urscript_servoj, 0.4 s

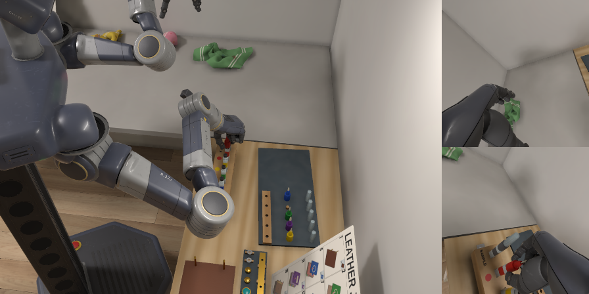R joints 38 71 -88 110 40 -80 62, 486 -83 114, 0 0 -100, 99 15 0, 11, tips 15 28 124, 16 64 126, 6 45 70, -10 42 62, -22 41 56. L joints -32 100 49 98 -70 -113 -56, 478 263 381, 0 0 -100, -100 0 0, 96, tips 15 12 123, 21 -106 124, 4 -106 125, -13 -107 122, -28 -104 102. Torso joints 508. Base. Camera 97 -908 1041, 28 63 -72, 91 -40 0
servoj([0.6629, 1.2445, -1.5287, 1.9235, 0.7015, -1.4046, 1.0856]) # right
rq_move(226) # right
set_thumb([0.015, 0.028, 0.124]) # right
set_index([0.016, 0.064, 0.126]) # right
set_middle([0.006, 0.045, 0.070]) # right
set_ring([-0.010, 0.042, 0.062]) # right
set_little([-0.022, 0.041, 0.056]) # right
servoj([-0.5575, 1.7521, 0.8519, 1.7109, -1.2286, -1.9652, -0.9809]) # left
rq_move(0) # left
set_thumb([0.015, 0.012, 0.123]) # left
set_index([0.021, -0.106, 0.124]) # left
set_middle([0.004, -0.106, 0.125]) # left
set_ring([-0.013, -0.107, 0.122]) # left
set_little([-0.028, -0.104, 0.102]) # left
set_torso([0.508])
set_base([0.000, 0.000, 0.0000])

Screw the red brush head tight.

servoj([0.6626, 1.2449, -1.5284, 1.9227, 0.7020, -1.4049, 1.0854]) # right
rq_move(255) # right
set_thumb([0.004, 0.038, 0.124]) # right
set_index([0.027, 0.055, 0.125]) # right
set_little([-0.021, 0.041, 0.056]) # right
set_base([0.000, 0.000, -0.0001])
